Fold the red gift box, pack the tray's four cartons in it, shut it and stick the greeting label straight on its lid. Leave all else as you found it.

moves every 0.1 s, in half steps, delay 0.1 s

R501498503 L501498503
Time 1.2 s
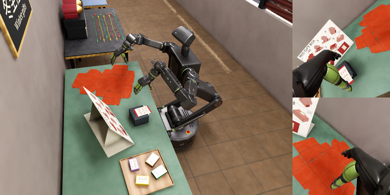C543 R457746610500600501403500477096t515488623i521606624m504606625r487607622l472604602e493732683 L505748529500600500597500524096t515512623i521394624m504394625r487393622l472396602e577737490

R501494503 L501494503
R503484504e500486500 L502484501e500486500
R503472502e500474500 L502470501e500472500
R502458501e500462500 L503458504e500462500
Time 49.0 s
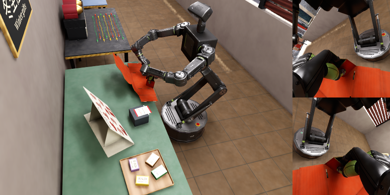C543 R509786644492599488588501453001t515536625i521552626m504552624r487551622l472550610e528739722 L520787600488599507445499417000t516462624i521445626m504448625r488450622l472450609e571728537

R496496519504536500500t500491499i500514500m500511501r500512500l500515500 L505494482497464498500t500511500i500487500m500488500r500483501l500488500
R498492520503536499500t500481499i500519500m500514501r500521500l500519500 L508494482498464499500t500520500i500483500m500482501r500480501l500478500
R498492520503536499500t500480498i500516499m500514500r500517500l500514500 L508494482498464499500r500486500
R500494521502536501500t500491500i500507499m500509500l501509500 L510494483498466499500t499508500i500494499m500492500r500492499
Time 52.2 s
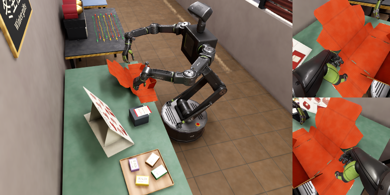C543 R474774660548583472422526443036t515521624i521572626m504572625r487571622l472573610e530731734 L500775570532589533595472484036t515479624i521428626m504428625r488427622l472425610e579718528

R467508509494534483500t500504500i500497500m500499500 L474506476518470489500t500496499m500501500
R468506507494532483500t500499500i500499500 L474506476518470489500t500497500i500502500m500502500
R467506509494532483500t499500500m500499500 L474506476518468492500t500497500i500501500m499500500e488506509
R468510505493532484500 L476506477520468493500t500500501m500501500e493508508
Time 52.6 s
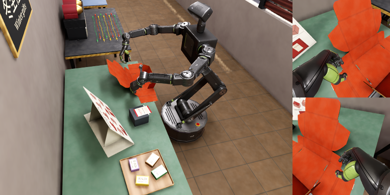C543 R466776662550575456415535462031t515524624i521569626m504571625r487570622l472572610e529732730 L494776566529580552594465501030t515476624i521430625m504430625r488430622l472428610e577720529

R474522490493530487500 L477506476519468495500t500498500i500502500m500501500
R483532477497524489500 L477510480517470494500t500501500i500499500m500499500
R493526480498514495500 L475522495516474495500i500499500m500500501
L475530511513480498500i500499500
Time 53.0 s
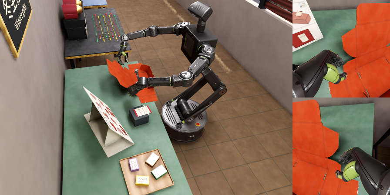C543 R461781658547568444412543477030t515524624i521569626m504569625r487570622l472572610e528735726 L487778562519571568590459517029t515475624i521431625m504430625r488430622l472428610e575724531

L487524515507488499500m500501500
hold
hold
hold
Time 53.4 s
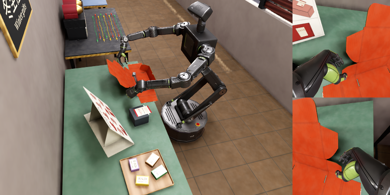C543 R461781658547568443412542478030t515524624i521569626m504569625r487570622l472572610e528735726 L484783564514567573588458522030t515476624i521430625m504431625r488430622l472428610e574726533

hold
hold
hold
L503496502
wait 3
R508510491 L503508515
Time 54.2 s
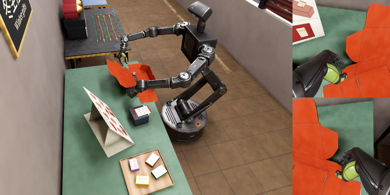C543 R461781658547568443412542478030t515524624i521569626m504569625r487570622l472572610e528735726 L485782564514567573588458522030t515476624i521430625m504431625r488430622l472428610e575726532

R512522479 L505520528
R515530474 L505526535
R512528475t500505500i500494500m500495500r500494500l500495500 L505526532500498500500t500496500i500504500m500505500r500505500l500505500
R512526475500498500500e497508485 L505526532
